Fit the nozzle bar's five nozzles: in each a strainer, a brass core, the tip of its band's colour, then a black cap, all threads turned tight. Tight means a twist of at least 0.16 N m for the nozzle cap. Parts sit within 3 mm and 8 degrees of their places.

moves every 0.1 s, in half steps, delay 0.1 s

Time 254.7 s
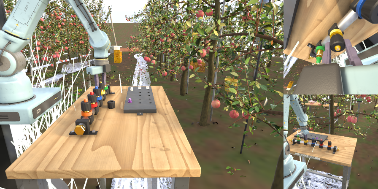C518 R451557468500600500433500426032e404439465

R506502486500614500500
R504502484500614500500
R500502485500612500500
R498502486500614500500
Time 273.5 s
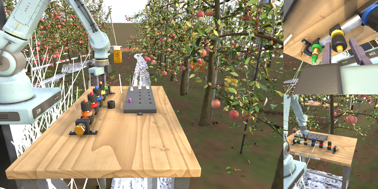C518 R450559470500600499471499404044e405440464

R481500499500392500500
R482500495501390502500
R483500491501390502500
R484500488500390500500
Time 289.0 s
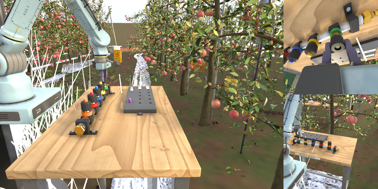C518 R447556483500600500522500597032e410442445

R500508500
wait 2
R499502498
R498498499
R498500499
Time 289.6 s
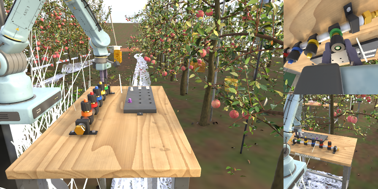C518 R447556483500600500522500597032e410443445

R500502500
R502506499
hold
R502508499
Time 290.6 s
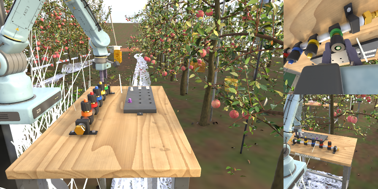C518 R447556483500600500522500597032e410443445

R499504498
R499506498
hold
hold
R500504500
R500500500
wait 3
R499502498
R499506498
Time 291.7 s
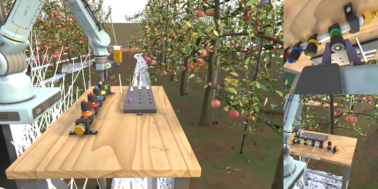C518 R447556483500600500522500597032e410443445

hold
R500504500
R500502500
R500504500
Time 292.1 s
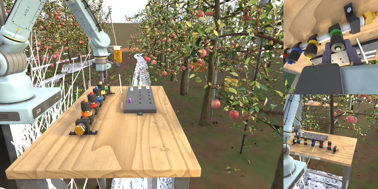C518 R447557483500600500522500598032e411443445

hold
R500506500
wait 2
R500504500
hold
R501504502
R502506501
R502506499
hold
R501504498
hold
R499504498
R499506496
R498506499
hold
R496504499
R496504501
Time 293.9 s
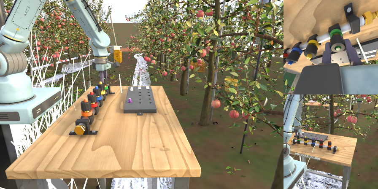C518 R447557483500600500522500597032e411443445

R496506501
R497506503
R497506505
R499506504
R501504504
R502504506
R504506505
R503506503
R505504503
R507504502
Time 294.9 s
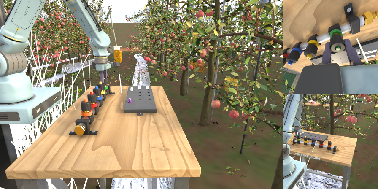C518 R447557483500600500522500597032e411443445

R506504500
hold
R504506499
R501506498500500500500
R499504498500498500500
R497504497
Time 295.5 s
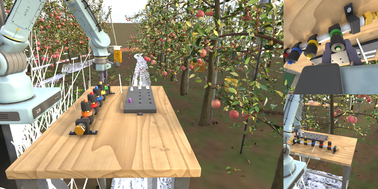C518 R447557483500600500522500598032e411443445

R495506497500498500500
R496506499
R495506497
hold
R491504498
R489506499
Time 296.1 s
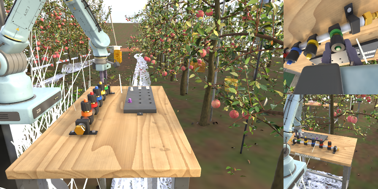C518 R447557483500600500521500598032e411443445

hold
R500500500500500500500
hold
hold
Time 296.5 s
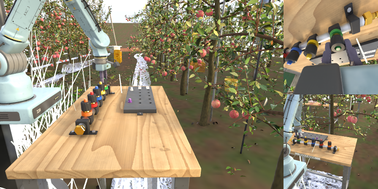C518 R447557483501600500521499598032e410443445

hold
hold
R496500501500528500500
R492500502500560500500
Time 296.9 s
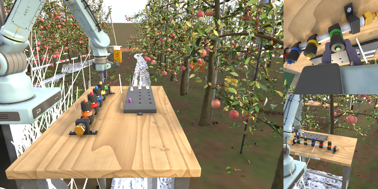C518 R447557483500600500523499597032e411443445

R489500505500588500500
R488500508500604500500
R491500511500612500500
R493500512500614500500
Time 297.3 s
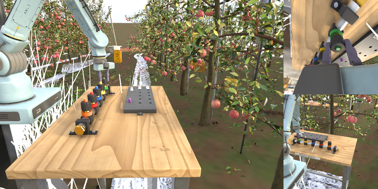C518 R445557484500600500579500561032e408441452

R496500514500614500500
R498500513500612500500
R502500512498614501500
R505500511498616501500
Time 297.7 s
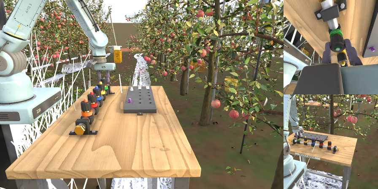C518 R444557487500600499598500481032e405439461

R507500510500616500500
R509500508498614501500
R512500505498614501500
R513500502500614500500
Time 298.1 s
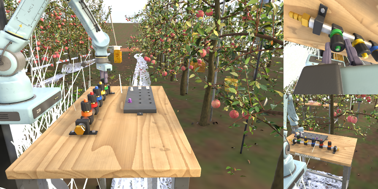C518 R446557490499600499550500414032e403440469

R512500498498614501500
R513500496498614501500
R512500492498614501500
R512500490498614501500
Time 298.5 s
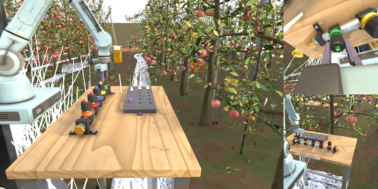C518 R450558490499600500468499405032e402441476

R509500487500614500500
R506500486500614500500
R504500484498614501500
R501500483500614500500
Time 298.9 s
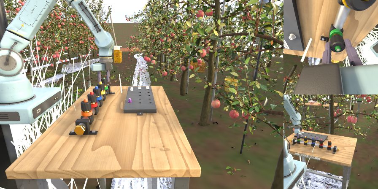C518 R452558488499600500408499462032e401442483

R497500482500614500500
R495500483500614500500
R492500486500612500500
R490500486500608500500e483514547
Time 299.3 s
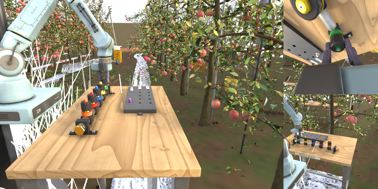C518 R452558485500600501410500545032e399444490

R489500491500594500500e484514544
R489500493500572500500
R494500495500540500500
hold
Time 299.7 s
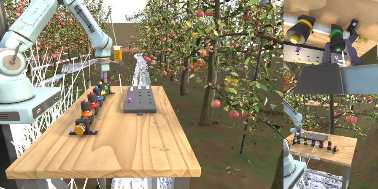C518 R450558483501600500454500589032e396446499

hold
R498500499500498500511
hold
hold
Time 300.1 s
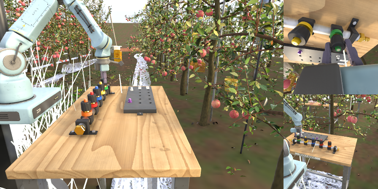C518 R450557482501600500456500590037e396447499

R501500502
R502500501500496500500
R506500500500472500500
R511502501498442501500
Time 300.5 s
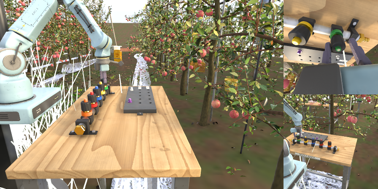C518 R450557483501600500452500588043e396446499

R514502504498414501500
R512500511501394502500
R509498516501388502500
R506500519500386500500
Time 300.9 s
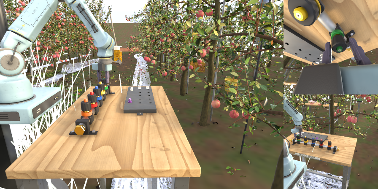C518 R453558484500600500408500539043e399445493

R500500521500386500500
R497500518500388500500
R493500517500388500500
R490500516500386500500
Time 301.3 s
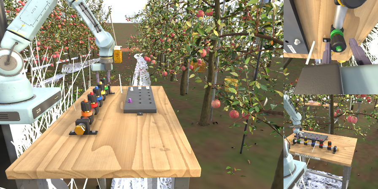C518 R453558488499600500410499456043e401443485

R487500512500388500500
R483500511500386500500
R481500508500388500500
R480500502500388500500
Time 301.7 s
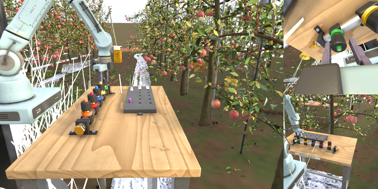C518 R449558491499600500474499403043e402441479

R480500497500386500500
R481500493500386500500
R483500491500386500500
R486500488500388500500
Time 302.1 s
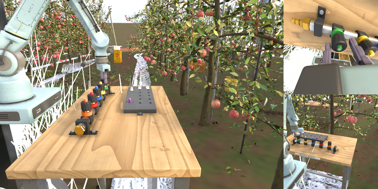C518 R445558490500600500556500417043e403440471

R489500484500386500500
R492500481501386502500
R496500480501388502500
R500500479500388500500
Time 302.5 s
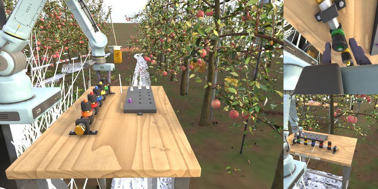C518 R443558487499600500599501488043e405439462

R504500480500386500500
R509500483501388502500
R514500485502386501500
R515500487502390499500
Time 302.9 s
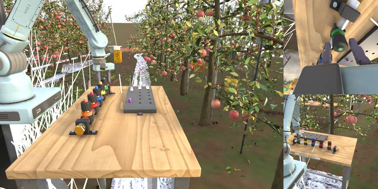C518 R444558483499600500575501567043e408440452

R513500494500406500500
R513500502500430500500
R507500504500460500500
hold
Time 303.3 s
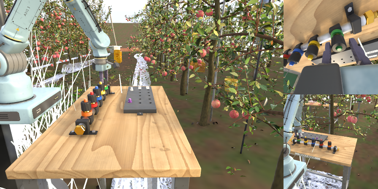C518 R447558482499600500521500598043e411443445

R500500500500498500500
hold
hold
R500500500500500500482
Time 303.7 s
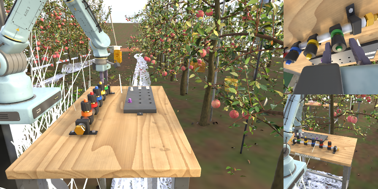C518 R447558482499600500519500598043e412444444

hold
hold
hold
hold
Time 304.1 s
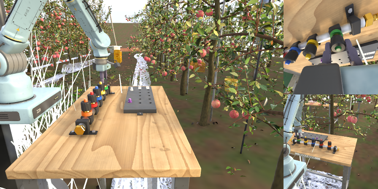C518 R447558483499600500518500598033e412444444

hold
R499500498500506500500
R496500499500530500490
R492500500500560500500
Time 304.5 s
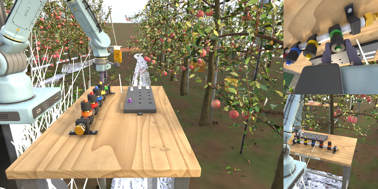C518 R447558483499600500522500597033e412444444

R489500503500588500500
R487500506500606500500
R488500510500614500500
R491500511500616500500
